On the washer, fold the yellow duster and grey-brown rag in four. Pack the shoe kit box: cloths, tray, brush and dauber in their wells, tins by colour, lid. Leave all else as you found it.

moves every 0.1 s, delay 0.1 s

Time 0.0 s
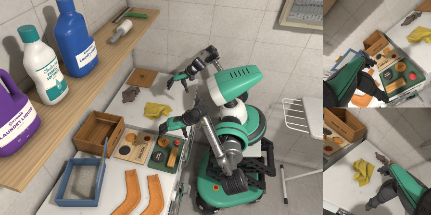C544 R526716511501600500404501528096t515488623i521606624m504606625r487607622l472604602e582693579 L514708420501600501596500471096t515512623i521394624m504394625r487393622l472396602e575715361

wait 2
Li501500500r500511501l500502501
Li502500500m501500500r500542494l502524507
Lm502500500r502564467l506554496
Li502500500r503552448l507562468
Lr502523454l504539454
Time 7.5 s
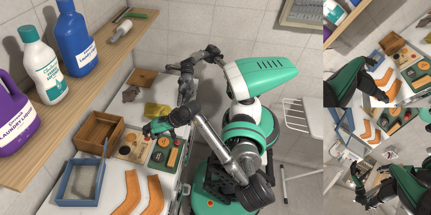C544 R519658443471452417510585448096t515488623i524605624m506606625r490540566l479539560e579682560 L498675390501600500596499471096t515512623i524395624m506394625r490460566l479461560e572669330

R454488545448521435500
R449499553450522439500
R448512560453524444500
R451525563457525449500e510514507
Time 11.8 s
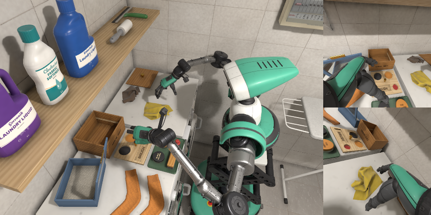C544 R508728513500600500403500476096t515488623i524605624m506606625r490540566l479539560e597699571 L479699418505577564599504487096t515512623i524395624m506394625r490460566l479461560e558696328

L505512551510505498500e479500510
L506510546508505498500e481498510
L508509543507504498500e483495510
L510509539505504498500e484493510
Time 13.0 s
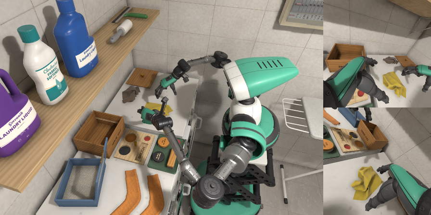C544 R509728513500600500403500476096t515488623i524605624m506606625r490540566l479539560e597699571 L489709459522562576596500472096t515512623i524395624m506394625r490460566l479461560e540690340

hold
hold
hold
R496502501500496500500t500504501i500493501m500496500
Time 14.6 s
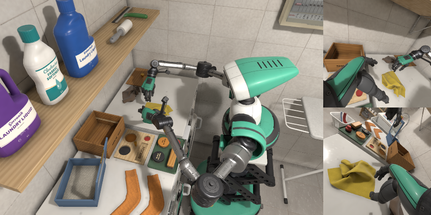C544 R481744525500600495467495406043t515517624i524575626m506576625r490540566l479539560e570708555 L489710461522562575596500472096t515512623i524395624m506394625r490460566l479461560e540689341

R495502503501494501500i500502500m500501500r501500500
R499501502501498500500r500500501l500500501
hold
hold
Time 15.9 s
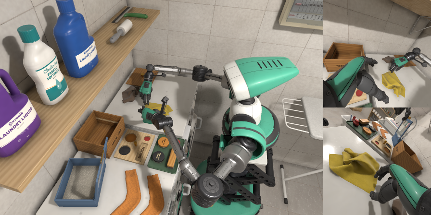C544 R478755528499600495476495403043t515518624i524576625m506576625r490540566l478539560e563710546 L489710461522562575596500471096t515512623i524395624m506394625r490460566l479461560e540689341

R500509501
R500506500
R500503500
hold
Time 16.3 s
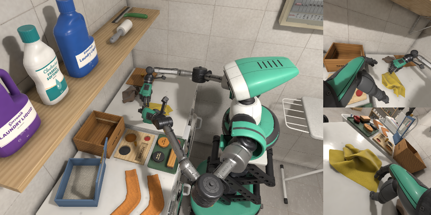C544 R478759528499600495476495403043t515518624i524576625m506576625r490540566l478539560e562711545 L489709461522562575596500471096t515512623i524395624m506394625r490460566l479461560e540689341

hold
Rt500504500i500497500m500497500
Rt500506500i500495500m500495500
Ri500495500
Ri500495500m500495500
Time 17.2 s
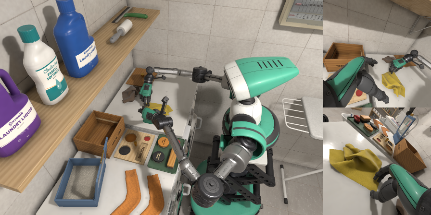C544 R478759528499600496476496403031t515521625i524567626m506567625r490540566l478539560e562711545 L489709461522562575596500471096t515512623i524395624m506394625r490460566l479461560e540689341

Rt500507500i500495500m500495500
Rt500507500i500494500m500495500
Rt500508499i500494500m500495500
Rt500509499i500494500m500495500
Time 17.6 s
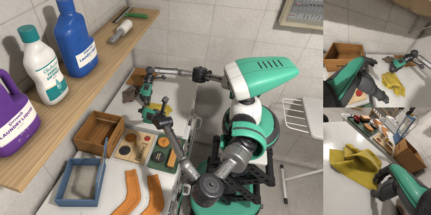C544 R478759528499600496476496403021t515525625i524561626m506561625r490540566l478539560e562711545 L489709461522562575596500471096t515512623i524395624m506394625r490460566l479461560e540689341

Rt500508499i500494500m500495500
Rt500506500i500494500m500495500
Rt500506500i500494500m500495500
Rt500506500i500493499m500495500
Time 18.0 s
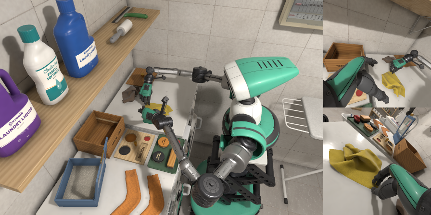C544 R478759528499600496476495403008t515532625i524554626m506555625r490540566l478539560e562711545 L489709461522562575596500471096t515512623i524395624m506394625r490460566l479461560e540689341

Rt500508499m500495499
Rt500508499m500495500
Rt500507500
Rt500507500m500497500
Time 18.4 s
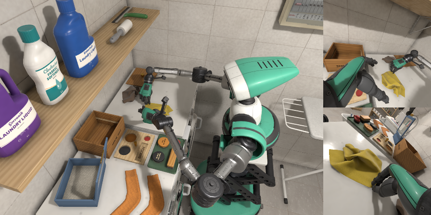C544 R478759528499600495476495403000t515537625i524547625m506549625r490540566l478539560e562711545 L489709461522562575596500471096t515512623i524395624m506394625r490460566l479461560e540689341

Rt500508499
Ri499500500
Rt501510496i498498499m500496498r500500499l501500499
Rt502514495i498495498m499494497r500500497l501500497
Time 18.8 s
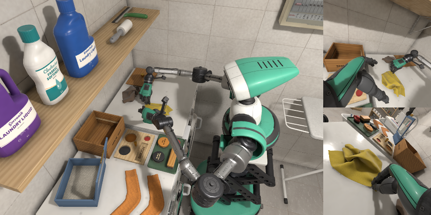C544 R478759528499600495476495403000t515541625i524549625m506548626r490540566l478539559e562711545 L489709461522562575596500471096t515512623i524395624m506394625r490460566l479461560e540689341

Rt502515494i498493497m499493496
Rr500500497
Rr500500497l501500498
Rl501501498
Rr500500497l500500498
Rr500500497l500500498
Rl500500498
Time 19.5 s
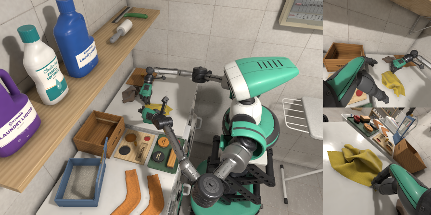C544 R477759528498600495476495403000t515543625i524548625m506547625r490540561l479540555e562712545 L489709461522562575596500471096t515512623i524395624m506394625r490460566l479461560e540689341

R500501501t501510496i498497499m500497498
R500499500t500496499i500507501m501510500r500500502l500500502
R500496499t500480500i502520501m501521501r500500504l500499505
R500492498t500475501i501522501m501523501l500499505e500494502
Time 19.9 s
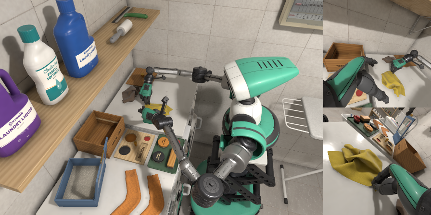C544 R477759528499600495476495403000t515543624i524550626m506548625r490540559l479540553e562711545 L489709461522562575596500471096t515512623i524395624m506394625r490460566l479461560e540689341

R500491498t500479501i500517500m500520500
R500492498i498511499m499511499r500500502
R500495499r500500502l501500502
Rr500500502
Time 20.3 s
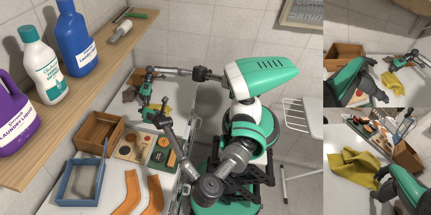C544 R477756527499600495476495403039t515519625i524572626m507574625r490540563l478539558e562710546 L489709461522562575596500471096t515512623i524395624m506394625r490460566l479461560e540689341

R500499500r500500502
Rr500501501
Rr500501501
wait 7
R499501499501498500500
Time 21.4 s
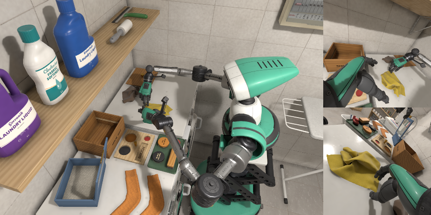C544 R477755527499600495476495403043t515517625i523576625m506575625r490540566l479539560e562709546 L489709461522562575596500471096t515512623i524395624m506394625r490460566l479461560e540689341

R498502498501496500500
R497503496502494500500
R497505495502493499500
R498506496502493499500
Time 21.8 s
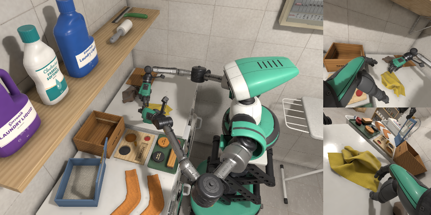C544 R476757526499600497482497402043t515517625i523576625m506575625r490540566l479539560e560709543 L489709461522562575596500471096t515512623i524395624m506394625r490460566l479461560e540689341

R499507497501495500500
R499506499501497500500
R500505500
hold
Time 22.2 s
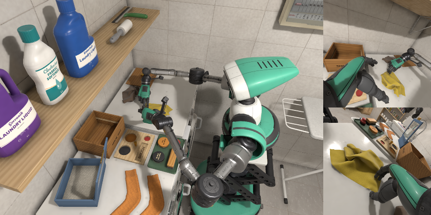C544 R476759525500600498488498401043t516518625i523576625m506575625r490540566l479539560e556708537 L489709461522562575596500471096t515512623i524395624m506394625r490460566l479461560e540689341

Rt499500499
Rt499501499
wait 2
R500502500t500505500i500495500m500496500
R500503500
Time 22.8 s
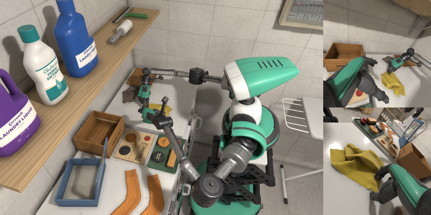C544 R476759525500600499488499401043t515518624i523575625m506575625r490540566l479539560e556708536 L489709461522562575596500471096t515512623i524395624m506394625r490460566l479461560e540689341

Rm500496500
Rt500504500i500495500m500496500
Rt500505500i500495500m500496500
Ri500495500m500496500
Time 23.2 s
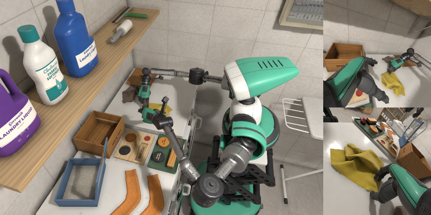C544 R476759525500600499488499401036t515519624i523569625m506570625r490540566l479539560e556708536 L489709461522562575596500471096t515512623i524395624m506394625r490460566l479461560e540689341

Rt500505500i500495500m500496500
Rt500506500i500495500m500496500
Rt500506500i500495500m500496500
Rt500507500i500495500m500496500
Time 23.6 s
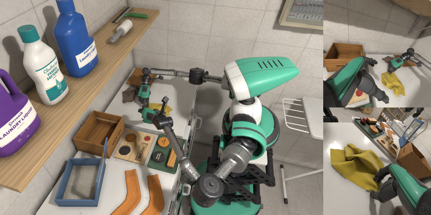C544 R476759525500600499488499401028t515521625i523563625m506565625r490540566l479539560e556708536 L489709461522562575596500471096t515512623i524395624m506394625r490460566l479461560e540689341

Rt500508499i500495500m500496500
Rt500508499i500495500m500496500
Rt500509499i500495500m500496500
Ri500495500m500496500
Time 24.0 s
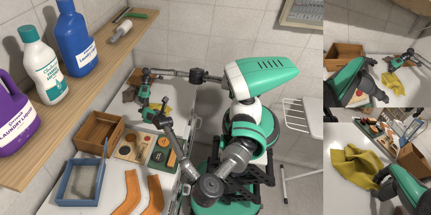C544 R476759525500600499488499401018t515526624i524557626m506560625r490540566l479539560e556708536 L489709461522562575596500471096t515512623i524395624m506394625r490460566l479461560e540689341

Rt500505500i500495500m500496500
Rt500505500i500495500m500496500
Rt500505500i500495499m500496500
Rt500506500i500494499m500496500
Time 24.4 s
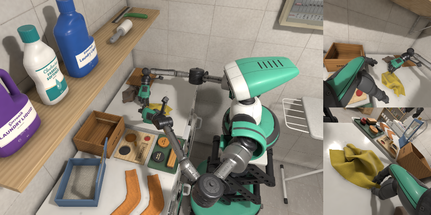C544 R476759525500600499488499401007t515531625i524551626m506555625r490540566l479539560e556708536 L489709461522562575596500471096t515512623i524395624m506394625r490460566l479461560e540689341

Rt500507500m500496500
Rt500507499m500496500
Rt500509499m500495500
Rt500510499m500495500
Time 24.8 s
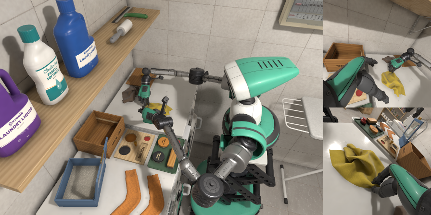C544 R476759526500600499488499401001t514533625i524547625m506551625r490540566l479539560e556707536 L489709461522562575596500471096t515512623i524395624m506394625r490460566l479461560e540689341

hold
Rt501512499
Rt501510498i499500500
Rt501515495i499497499m500495497r500500499l500500499
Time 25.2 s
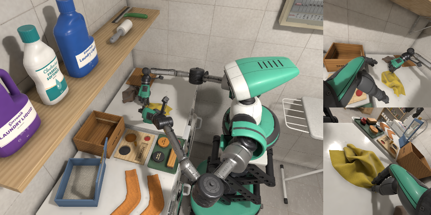C544 R476759526500600499488499401000t515535627i524548625m506549626r490540566l479539560e556707536 L489709461522562575596500471096t515512623i524395624m506394625r490460566l479461560e540689341

Rt502521493i498493497m499493496r500500497l500500497
Rt502523493i498492497m499492496l501500497
R500502499i497493497r500500497 L500500501t500495501i500508501m500505500
R501498499r500500497l501501497 L500500503501500500500t500490501i500514501m500511500
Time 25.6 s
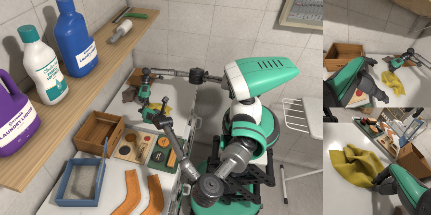C544 R476759526500600499488499401000t515536626i525548625m506548626r490540563l479539557e556707536 L489709461522562575596500471096t515512623i524395624m506394625r490460566l479461560e540689341

R503489499 L500501506t500489501i500514501m500512500
R505477500500501500500r500500497 L500502509502500499500t500487500i500511500m500512500
R507467500500504501500r500500497l500500498 L501502512502500499500t500488500i500511500m500512500
R509462500500511501500l500500498 L501502513503500499500t500487500i500511500m500512500
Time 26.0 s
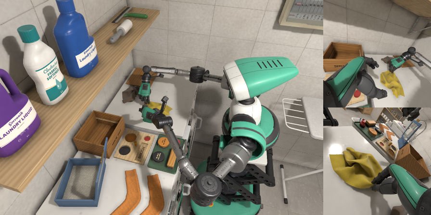C544 R477753525500600499487499401000t515537626i524549625m507549626r491540560l479540555e558707540 L489710463523560577596500471072t515498624i524412626m506408625r490460566l479461560e539689342

R512460500500519500500r499501497l500500498e528492537 L501502514503500499500t500487500i500511500m500512500
R515458500499526499500l500501498e534490539 L501502514503500499500t500488500i500505500m500511500
R517457499499531500500 L501502515503500499500t500497500i500505500m500505500
R519457499499534500500r500501499l500501499 L500503514503500499500t500498500m500504500
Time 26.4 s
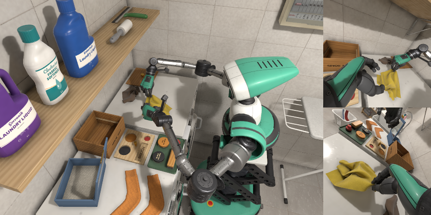C544 R482737525500600500460500408000t515537626i524549625m507549626r490541557l479540552e568704553 L490711469524557579596500471045t515483624i524423626m506423625r490460566l479461560e536689345

R518456498500535500500r500502499l500501499 L500502514503500500500
R518456498499535499500 L501502512503499500500t501488499i499506499m500506499r500500498l500500498
R517455498499535499500 L501501510t500497500i500501500m500501500r500500499l500500499
R517453499499535500500e519475510 L501501506501500499500i500499500r500500501
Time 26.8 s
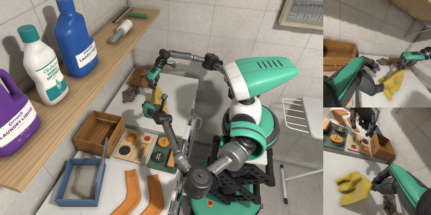C544 R489720525500600500422500437000t515537626i524549625m507549626r490543556l478542551e581699564 L490712475524553581596500472035t516478624i523428625m506427625r490460565l479461559e532689348

R516449498500534500500 L500500504r500500501l500500501
R515445498500534499500
R514441498499535499500 L500500500t500501500
R513439499499535500500
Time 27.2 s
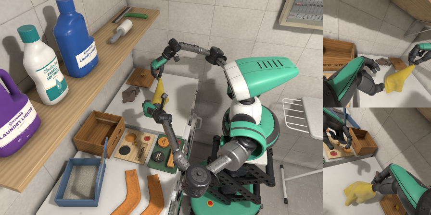C544 R495699525500600500402500480000t515537626i524549625m507549626r490543556l478542551e586688566 L490712476525553581596500471039t515480624i524426626m506426625r490460566l479461559e531689350

R512442499500533500500
R511450499500528499500e491466484
R508463499500520499500e493473486
R505479500500512499500
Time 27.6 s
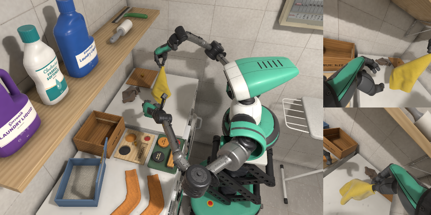C544 R500678524500600500402500522000t515538626i524549625m507549626r490543556l478542551e583676561 L490712476525553581596500471039t515480624i524426626m506426625r490460566l479461560e531689350

R502492500
R500497500
hold
hold
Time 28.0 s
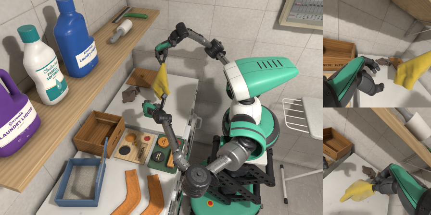C544 R500674524500600500404501529000t515538626i524549625m507549626r490543556l478542551e582672559 L490712476525553581596500471039t515480624i524426626m506426625r490460566l479461560e531689350

hold
hold
hold
hold
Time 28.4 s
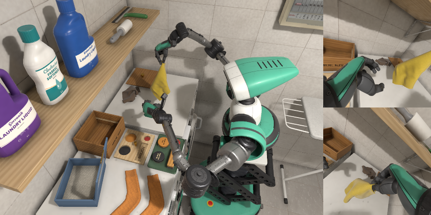C544 R500674524501600500404501528000t515538626i524549625m507549626r490543556l478542551e582672559 L490712476525553581596500471039t515480624i524426626m506426625r490460566l479461560e531689350

R500500500500501500500
hold
hold
hold
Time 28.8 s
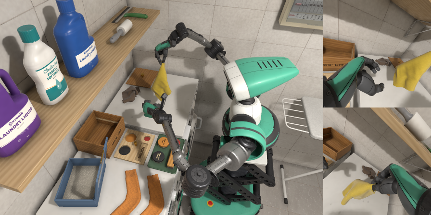C544 R500674524501600500404501529000t515538626i524549625m507549626r490543556l478542551e582672559 L490712476525553581596500471039t515480624i524426626m506426625r490460566l479461560e531689350

hold
hold
hold
hold
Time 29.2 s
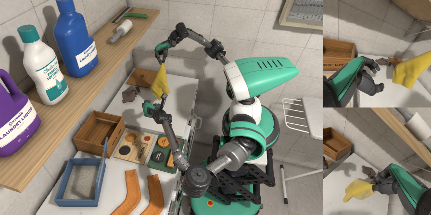C544 R500674524501600500404501529000t515538626i524549625m507549626r490543556l478542551e582672559 L490712476525553581596500471039t515480624i524426626m506426625r490460566l479461560e531689350

hold
hold
hold
hold
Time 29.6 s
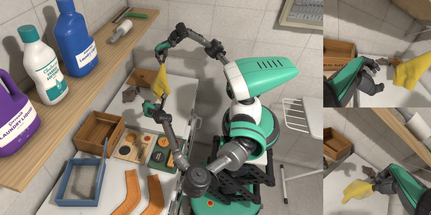C544 R500674524501600500404501529000t515538626i524549625m507549626r490543556l478542551e582672559 L490712476525553581596500471039t515480624i524426626m506426625r490460566l479461560e531689350

hold
hold
hold
hold
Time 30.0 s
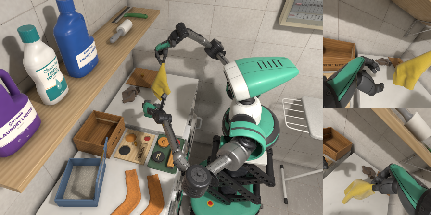C544 R500674524501600500404501529000t515538626i524549625m507549626r490543556l478542551e582672559 L490712476525553581596500471039t515480624i524426626m506426625r490460566l479461560e531689350

hold
hold
hold
hold
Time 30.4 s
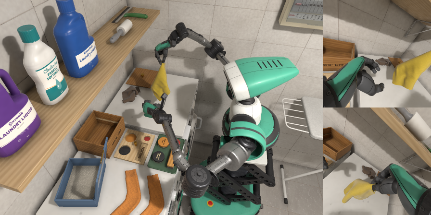C544 R500674524501600500404501529000t515538626i524549625m507549626r490543556l478542551e582672559 L490712476525553581596500471039t515480624i524426626m506426625r490460566l479461560e531689350

hold
hold
hold
hold
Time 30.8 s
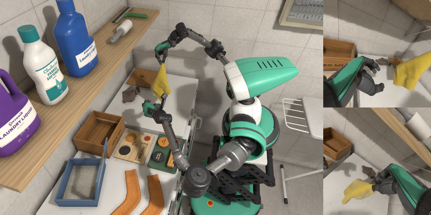C544 R500674524501600500404501529000t515538626i524549625m507549626r490543556l478542551e582672559 L490712476525553581596500471039t515480624i524426626m506426625r490460566l479461560e531689350

hold
hold
hold
hold
hold
